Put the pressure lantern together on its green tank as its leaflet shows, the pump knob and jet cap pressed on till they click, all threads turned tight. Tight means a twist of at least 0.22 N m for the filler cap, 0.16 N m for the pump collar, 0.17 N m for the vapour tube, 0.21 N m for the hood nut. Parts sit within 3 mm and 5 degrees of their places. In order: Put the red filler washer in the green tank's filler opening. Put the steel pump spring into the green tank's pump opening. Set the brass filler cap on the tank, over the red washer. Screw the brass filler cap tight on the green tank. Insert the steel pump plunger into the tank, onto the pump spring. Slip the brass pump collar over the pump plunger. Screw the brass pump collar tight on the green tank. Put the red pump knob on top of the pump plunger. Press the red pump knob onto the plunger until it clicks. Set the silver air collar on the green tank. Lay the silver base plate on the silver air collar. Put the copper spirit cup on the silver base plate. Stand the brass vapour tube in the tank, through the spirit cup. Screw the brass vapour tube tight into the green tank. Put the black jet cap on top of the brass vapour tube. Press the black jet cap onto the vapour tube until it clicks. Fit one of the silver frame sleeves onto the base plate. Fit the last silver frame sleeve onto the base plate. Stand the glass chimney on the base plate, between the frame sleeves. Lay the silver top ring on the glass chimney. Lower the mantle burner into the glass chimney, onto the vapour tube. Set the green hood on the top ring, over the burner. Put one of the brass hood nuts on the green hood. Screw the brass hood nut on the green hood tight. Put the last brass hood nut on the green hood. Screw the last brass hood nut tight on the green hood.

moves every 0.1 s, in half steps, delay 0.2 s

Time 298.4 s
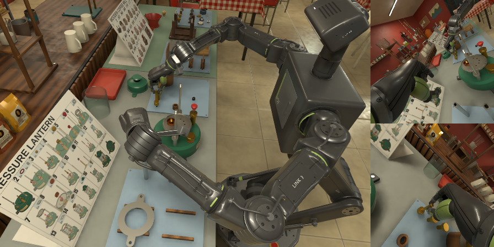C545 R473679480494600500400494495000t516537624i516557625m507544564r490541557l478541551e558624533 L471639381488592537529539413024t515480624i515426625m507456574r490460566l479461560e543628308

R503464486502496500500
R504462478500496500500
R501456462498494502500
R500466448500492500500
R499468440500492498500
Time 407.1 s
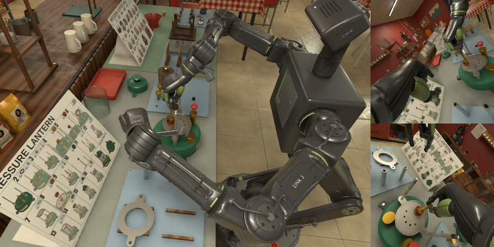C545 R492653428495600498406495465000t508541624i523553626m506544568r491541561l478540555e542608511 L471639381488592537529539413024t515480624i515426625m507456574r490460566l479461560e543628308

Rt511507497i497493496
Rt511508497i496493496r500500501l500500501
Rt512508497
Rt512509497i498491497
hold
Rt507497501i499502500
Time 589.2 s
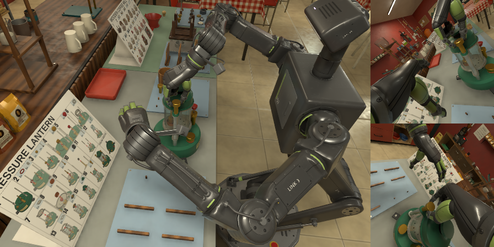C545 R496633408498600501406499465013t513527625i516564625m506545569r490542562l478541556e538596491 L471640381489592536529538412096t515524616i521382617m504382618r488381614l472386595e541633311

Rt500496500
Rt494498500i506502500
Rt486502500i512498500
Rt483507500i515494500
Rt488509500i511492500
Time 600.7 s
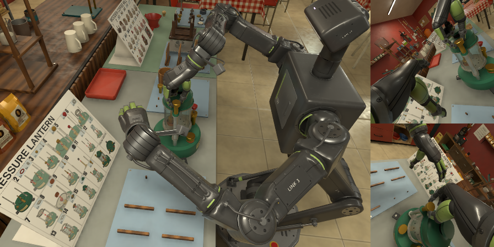C545 R496633408498600501406499465011t510528624i519563625m506545569r490542562l478541556e538596491 L471640381489592536529538412096t515524616i521382617m504382618r488381614l472386595e542633311

Rt502497500i499504500
Rt501496500i499505500
Rt496497500i503503500
Rt489500500i510500500
Rt484505500i515495500
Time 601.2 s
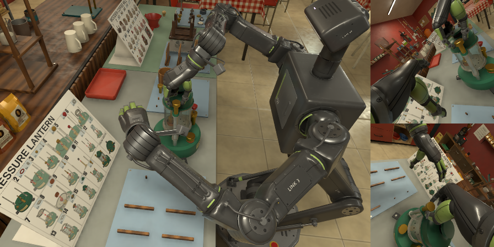C545 R496633408498600501406499465017t516524624i515567625m506545569r490542562l478541556e538596491 L471640381489592536529538412096t515524616i521382617m504382618r488381614l472386595e542633311

Rt485508500i513492500
Rt493509499i506492499
Rt503511499i498490498
Rt509513499i493488497
Rt512508500
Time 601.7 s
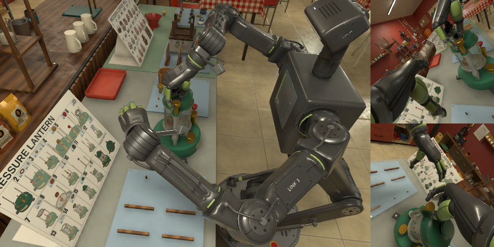C545 R496633408498600501406499465011t498528625i531562625m506545569r490542562l478541556e538596491 L471640381489593536529538412096t515524616i521382617m504382618r488381614l472386595e542633311

hold
R502500502t511506499i495492497
Rt511507498i493492496
Rt512508498i493492496
Rt513510497i493491496
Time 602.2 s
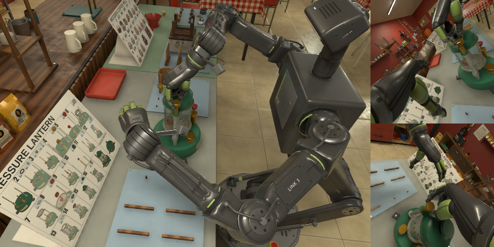C545 R496633408498600501406499465005t503532625i528558625m506545569r490542562l478541556e538596491 L471640381489592536529538412096t515524616i521382617m504382618r488381614l472386595e541633311

Rt513511497i494490496
Rt513512496i495489496
hold
Rt505500500i497501500
Rt503498500i498503500
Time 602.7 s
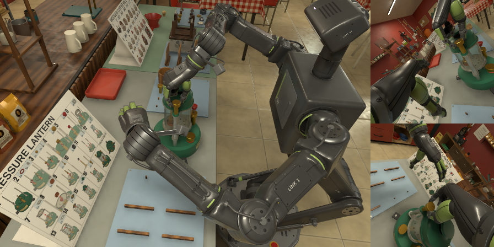C545 R496633408498600501406499465012t510528625i519563625m506545569r490542562l478541556e538596491 L471640381489592536529538412096t515524616i521382617m504382618r488381614l472386595e541633311

Rt503496500i499505500
Rt499497500i501504500
Rt492499500i507501500
Rt485504500i513497500
Rt484508500i515493500
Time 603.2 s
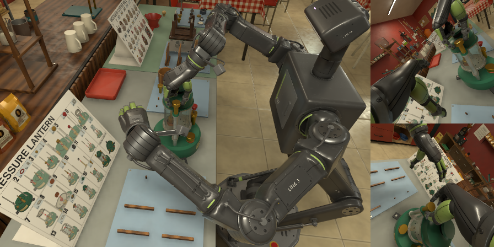C545 R496634408498600501406499465019t516523624i515568625m506545569r490542562l478541556e538596491 L471640381489592536529538412096t515524616i521382617m504382618r488381614l472386595e542633311

Rt490509499i509492499
Rt499510499i501491498
Rt507511499i494488497
Rt510512499i493488497
Rt510506500i494492498
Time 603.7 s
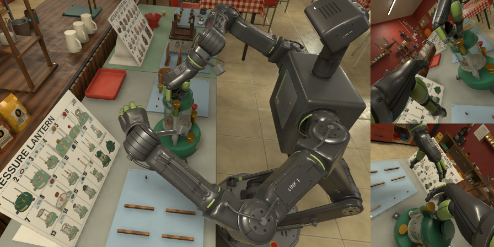C545 R496634408498600501406499465005t499532624i531559624m506545569r490542562l478541556e538596491 L471640381489592536529538412096t515524616i521382617m504382618r488381614l472386595e542633311

Rt510505499
Rt511506499i495493497
Rt511507498i494492496
Rt512508498i494492496
Rt512509497i493491496
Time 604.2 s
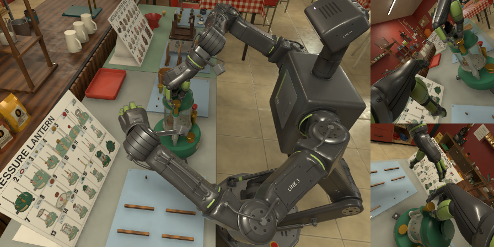C545 R496633408498600501406499465005t504533624i527559625m506545569r490542562l478541556e538596491 L471640381489592536529538412096t515524616i521382617m504382618r488381614l472386595e541633311

Rt512511496i494490496
Rt511512496
Rt509513496i498488496
Rt504499500i498502500
Rt503496500i499505500
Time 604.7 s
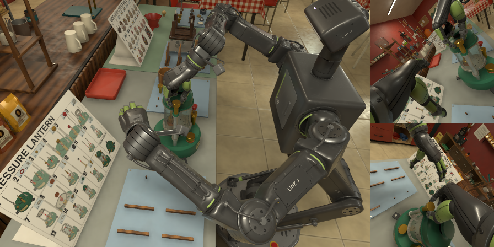C545 R496634408498600501406499465012t513527624i517564625m506545569r490542562l478541556e538596491 L471640381489592536529538412096t515524616i521382617m504382618r488381614l472386595e541633311

Rt501496500
R502498502t495498500i504503500
Rt487501500i511499500
Rt483506500i515494500
Rt486508500i512492500
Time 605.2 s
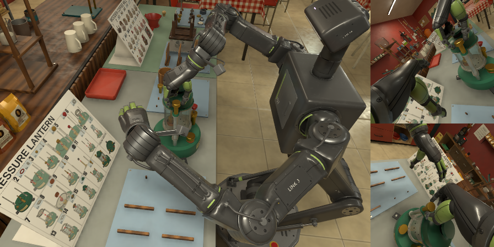C545 R496634408498600501406499465019t515523624i516568625m506545569r490542562l478541556e538596491 L471640381489592536529538412096t515524616i521382617m504382618r488381614l472386595e542633311

Rt495509499i504491499
Rt505511499i497490498
Rt510513499i493488497
Rt511507500
Ri495492497
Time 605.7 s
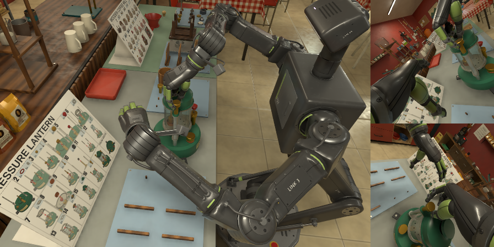C545 R496634408498600501406499465005t498532624i531559625m506545569r490542562l478541556e538596491 L471640381489592536529538412096t515524616i521382617m504382618r488381614l472386595e542633311

Rt510505499i494492497
Rt511506498i494492496
Rt512507497i493492496
Rt512509497i493491496
Rt512510497i493490496
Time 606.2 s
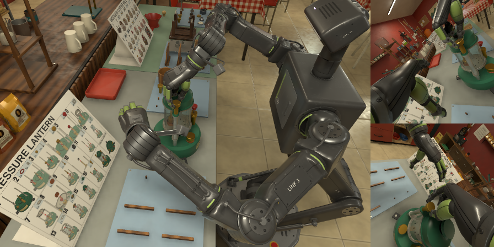C545 R496634408498600501406499465006t504532625i526560625m506545569r490542562l478541556e538596491 L471640381489592536529538412096t515524616i521382617m504382618r488381614l472386595e541633311

Rt511512496i495489496
Rt510513496
Rt504500500i498501500
Rt503497500i499504500
Rt501496500i499505500
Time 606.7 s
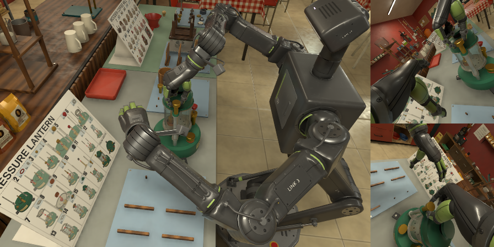C545 R496634408498600501406499465013t514527624i516564625m506545569r490542562l478541556e538596491 L471640381489592536529538412096t515524616i521382617m504382618r488381614l472386595e542633311

Rt498497500i502503500
Rt490500500i508500500
Rt485504500i514496500
Rt484508500i514493500
Rt492509499i508492499
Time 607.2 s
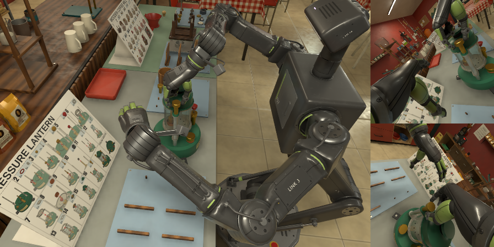C545 R496634408498600501406499465019t513523625i518568625m506545569r490542562l478541556e538596491 L471640381489592536529538412096t515524616i521382617m504382618r488381614l472386595e542633311

Rt501511499i500490498
Rt509512499i494488497
Rt510511499i493488497
Rt510506500i494492498
Rt510506499i494492497
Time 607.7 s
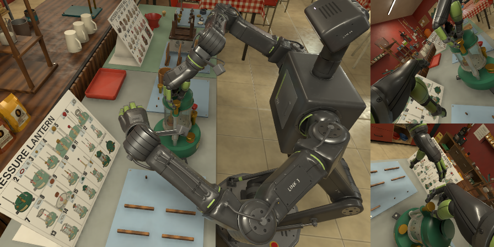C545 R496634408498600501406499465002t500534624i530557624m506545569r490542562l478541556e538596491 L471640381489592536529538412096t515524616i521382617m504382618r488381614l472386595e542633311

Rt511506498i494493496
Rt511507498i494492496
Rt512508497i494492496
Rt512510497i494491496
Rt511511496i494490496
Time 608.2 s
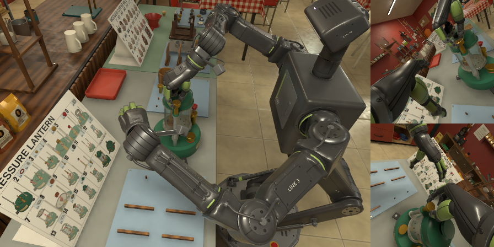C545 R496634408498600501406499465006t505532624i526560625m506545569r490542562l478541556e538596491 L471640381489592536529538412096t515524616i521382617m504382618r488381614l472386595e541633311

Rt510512496
hold
Rt503498500i498502500
Rt502496500i499505500
Rt500496500
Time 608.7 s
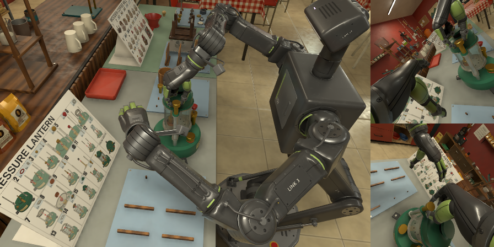C545 R496634408498600501406499465012t515527624i516564625m506545569r490542562l478541556e538596491 L471640381489592536529538412096t515524616i521382617m504382618r488381614l472386595e541633311

R502498502t493498500i505502500
Rt486502500i512498500
Rt484507500i515494500
Rt489509500i511492500
Rt498510500i503491499
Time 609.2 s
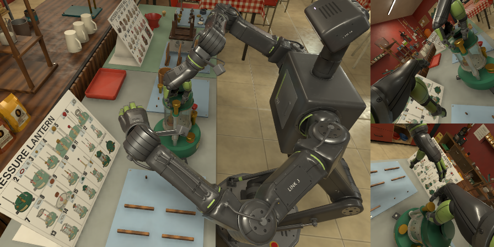C545 R496634408498600501406499465019t512523624i519568625m506545569r490542562l478541556e538596491 L471640381489592536529538412096t515524616i521382617m504382618r488381614l472386595e542633311

Rt506511499i496489497
Rt510512498i493488496
Rt510506499i494491497
Ri494492498
Rt510505499i494492497
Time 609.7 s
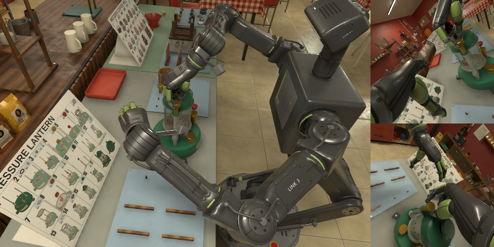C545 R496634408498600501406499465000t502536624i530557624m506545569r490542562l478541556e538596491 L471640381489592536529538412096t515524616i521382617m504382618r488381614l472386595e542633311

Rt510507498i493492496
Rt511508498i493492496
Rt512509497i493491496
Rt512511496i494490496
Rt511512496i496489496
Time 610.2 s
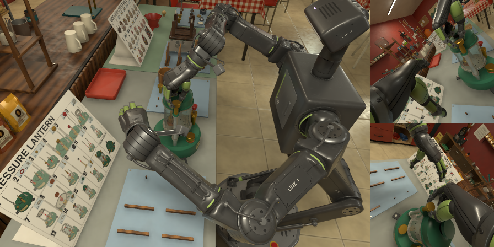C545 R496634408498600501406499465007t505531624i525560625m506545569r490542562l478541556e538596491 L471640381489592536529538412096t515524616i521382617m504382618r488381614l472386595e542633311

Rt509513496
Rt504500500i498501500
Rt502497500i498504500
Rt501496500i499505500
Rt496497500i503503500
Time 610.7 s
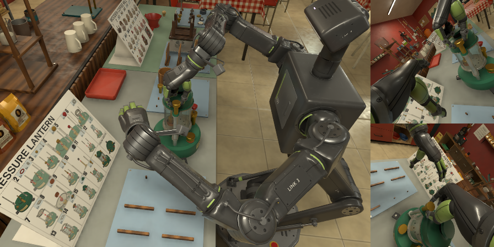C545 R496634408498600501406499465013t515527624i516564625m506545569r490542562l478541556e538596491 L471640381489593536529538412096t515524616i521382617m504382618r488381614l472386595e542633311

Rt489500500i510500500
Rt484505500i514495500
Rt486508500i514492500
Rt493509499i506492499
Rt503511499i498490498
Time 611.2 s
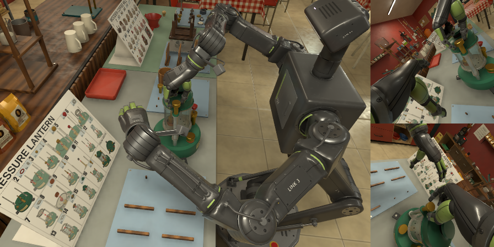C545 R496634408498600501406499465017t505524625i525567625m506545569r490542562l478541556e538596491 L471640381489592536529538412096t515524616i521382617m504382618r488381614l472386595e542633311

Rt509513499i493488497
Rt512508500
Ri495492497
Rt510506499i494492497
Rt510506498i493492496
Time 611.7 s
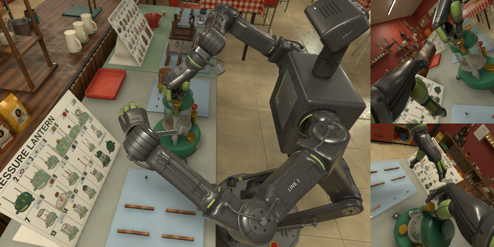C545 R496634408498600501406499465001t502535624i529557625m506545569r490542562l478541556e538596491 L471640381489592536529538412096t515524616i521382617m504382618r488381614l472386595e542633311

Rt511507497i493492496
Rt512509497i493491496
Rt512510497i494490496
Rt512512496i495489496
hold
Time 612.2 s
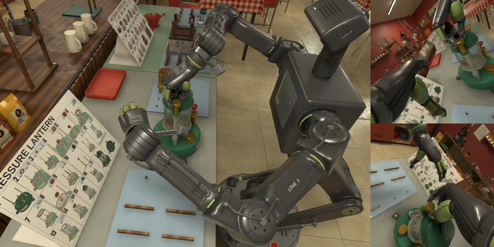C545 R496634408498600501406499465010t507529624i522562625m506545569r490542562l478541556e538596491 L471640381489592536529538412096t515524616i521382617m504382618r488381614l472386595e541633311

Rt505500500i498501500
Rt503498500i499503500
Rt502496500i499505500
Rt499497500i500503500
Rt492499500i507501500
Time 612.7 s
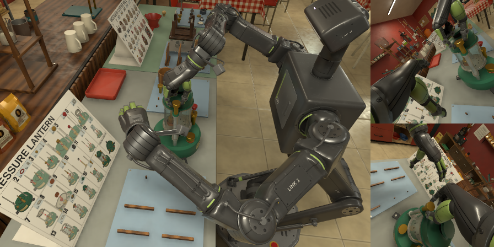C545 R496634408498600501406499465015t516526624i516566625m506545569r490542562l478541556e538596491 L471640381489592536529538412096t515524616i521382617m504382618r488381614l472386595e542633311

Rt485503500i513497500
Rt484508500i515493500
Rt490509499i509492499
R502500502t499510499i501491498
Rt507511499i494489497
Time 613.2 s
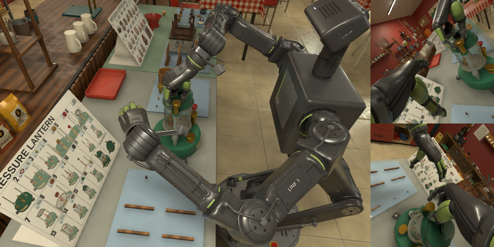C545 R496634408498600501406499465014t502526625i528565626m506545569r490542562l478541556e538596491 L471640381489592536529538412096t515524616i521382617m504382618r488381614l472386595e542633311

Rt510512499i493488497
Rt511507500i495491498
Ri495492497
Rt511506499i494493497
Rt512507498i493492496
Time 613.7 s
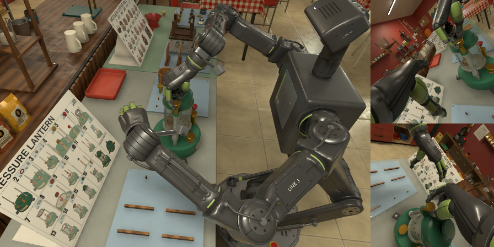C545 R496634408498600501406499465002t501535624i529557625m506545569r490542562l478541556e537596491 L471640381489592536529538412096t515524616i521382617m504382618r488381614l472386595e542633311

Rt512508497i493491496
Rt512509497i493491496
R504498502t512511496i494490496
Rt511513496
Rt509514496
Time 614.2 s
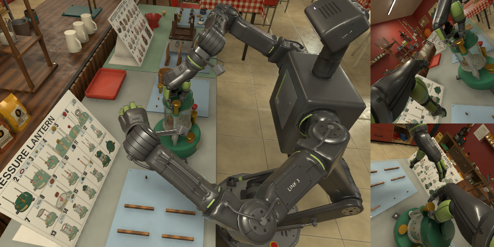C545 R496634408498600501406499465011t508528624i521562625m506545569r490542562l478541556e537596491 L471640381489592536529538412096t515524616i521382617m504382618r488381614l472386595e541633311

Rt504499500i499501500
Rt503496500i499505500
Rt501496500
Rt495498500i504502500
Rt488501500i511499500
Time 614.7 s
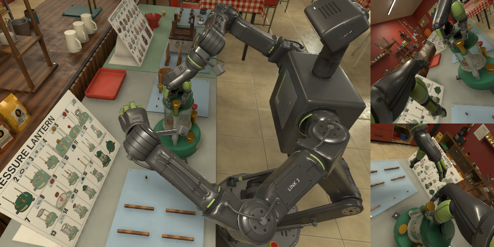C545 R496634408498600501406499465014t516526624i516565625m506545569r490542562l478541556e538596491 L471640381489593536529538412096t515524616i521382617m504382618r488381614l472386595e542633311

Rt484506500i515494500
Rt486508500i512493500
Rt495509499i504491499
Rt504511499i496489498
Rt510512499i493487497
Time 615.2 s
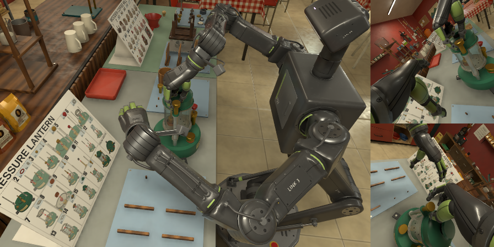C545 R496634408498600501406499465014t502526625i529565625m506545569r490542562l478541556e537596491 L471640381489593536529538412096t515524616i521382617m504382618r488381614l472386595e542633311

Rt511507500i494491497
hold
Rt511506499i494492496
Rt511507498i493492496
Rt512507497i493492496
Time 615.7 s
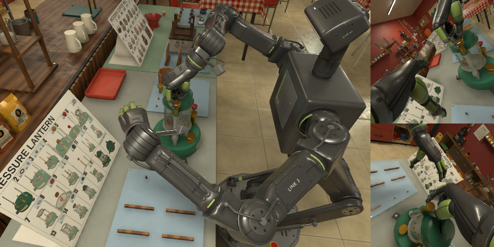C545 R496634408498600501406499465003t502534624i528558625m506545569r490542562l478541556e538596491 L471640381489592536529538412096t515524616i521382617m504382618r488381614l472386595e542633311

Rt512509497i493491496
Rt512510497i494490496
Rt511512496i495489496
Rt510513496
Rt504500500i498500500
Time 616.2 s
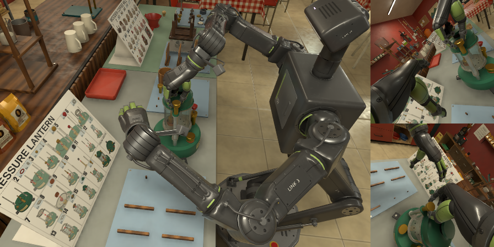C545 R496634408498600501406499465011t510528624i519563625m506545569r490542562l478541556e538596491 L471640381489592536529538412096t515524616i521382617m504382618r488381614l472386595e541633311

Rt502497500i499503500
Rt501496500i499505500
Rt498497500i502503500
Rt491500500i509501500
Rt485504500i514496500
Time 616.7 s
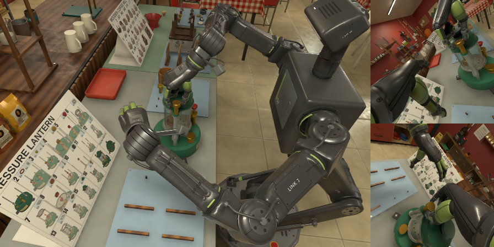C545 R496634408498600501406499465017t516524624i515567625m506545569r490542562l478541556e537596491 L471640381489592536529538412096t515524616i521382617m504382618r488381614l472386595e542633311

Rt484508500i514492500
Rt492509499i508492499
Rt501510499i499490498
Rt509512499i494488497
Rt510511499i493488497
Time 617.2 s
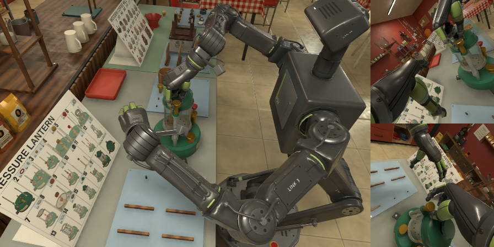C545 R496634408498600501406499465009t498530625i532561625m506545569r490542562l478541556e537596491 L471640381489592536529538412096t515524616i521382617m504382618r488381614l472386595e542633311

Rt511507500i495492498
Rt510506499i494492497
Rt511506498i493493496
R502500502t512507498i493492496
Rt512509497i493491496
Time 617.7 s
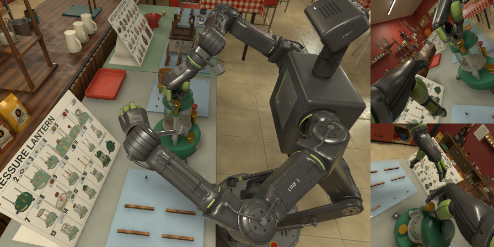C545 R496634408498600501406499465002t502534624i529558625m506545569r490542562l478541556e538596491 L471640381489592536529538412096t515524616i521382617m504382618r488381614l472386595e542633311

Rt512510497i494491496
Rt512512496i495490496
hold
Rt508514496
Rt503499500i498502500
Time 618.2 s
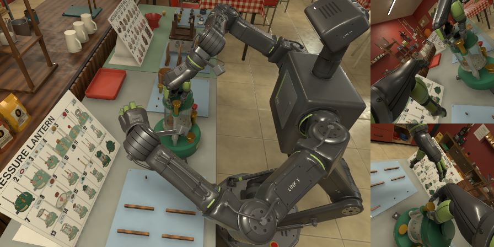C545 R496634408498600501406499465012t512527624i518563625m506545569r490542562l478541556e537596491 L471640381489592536529538412096t515524616i521382617m504382618r488381614l472386595e541633311

Rt502496500i498505500
Rt500496500i499505500
Rt494498500i506502500
Rt487502500i512498500
Rt484507500i515493500
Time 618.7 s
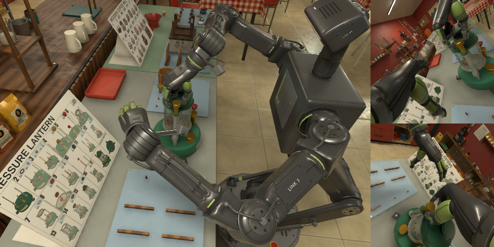C545 R496634408498600501406499465017t516524624i515567625m506545569r490542562l478541556e537596491 L471640381489592536529538412096t515524616i521382617m504382618r488381614l472386595e542633311

Rt488509500i510492500
Rt497510500i503491499
Rt506511499i496489498
Rt510512498i493488496
Rt510506499i494491497
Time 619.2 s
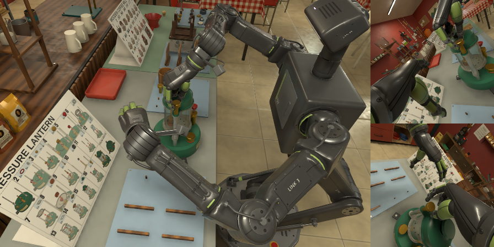C545 R496634408498600501406499465006t498532625i531560625m506545569r490542562l478541556e537596491 L471640381489592536529538412096t515524616i521382617m504382618r488381614l472386595e542633311

Rt510505499i495492497
Ri494493497
Rt511507498i493493496
Rt512508498i493492496
Rt512509497i493491496
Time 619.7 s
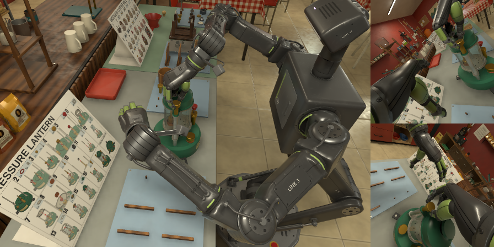C545 R496634408498600501406499465003t503533624i528558625m506545569r490542562l478541556e537596491 L471640381489592536529538412096t515524616i521382617m504382618r488381614l472386595e541633311

Rt512511496
Rt511512496i496489496
Rt509513496
Rt504500500i497501500
Rt502497500i498504500
